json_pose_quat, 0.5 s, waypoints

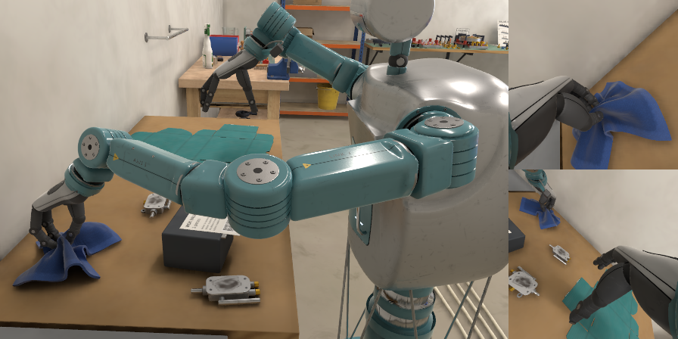R 456 -122 1075, 0 0 -100, 100 0 0, 96, tips 15 -12 123, 21 106 124, 4 106 125. L 744 199 896, 2 0 -100, -100 0 -2, 6, tips 18 -40 122, 22 -61 125, 4 -61 124. Base. Camera 385 844 1331, 1 -92 -40, -100 -2 2
{"right": {"position": [0.456, -0.122, 1.075], "rotation": [0.000, -0.707, -0.707, 0.001], "gripper": 0.096, "thumb": [0.015, -0.012, 0.123], "index": [0.021, 0.106, 0.124], "middle": [0.004, 0.106, 0.125]}, "left": {"position": [0.744, 0.199, 0.896], "rotation": [0.007, -0.708, 0.707, -0.009], "gripper": 0.006, "thumb": [0.018, -0.040, 0.122], "index": [0.022, -0.061, 0.125], "middle": [0.004, -0.061, 0.124]}, "base": [0.000, 0.000, 0.000]}

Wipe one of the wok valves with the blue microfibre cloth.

{"left": {"position": [0.723, 0.199, 0.977], "rotation": [0.006, -0.707, 0.707, -0.008], "gripper": 0.000, "thumb": [0.019, -0.064, 0.111], "index": [0.020, -0.041, 0.117], "middle": [0.005, -0.052, 0.121]}}
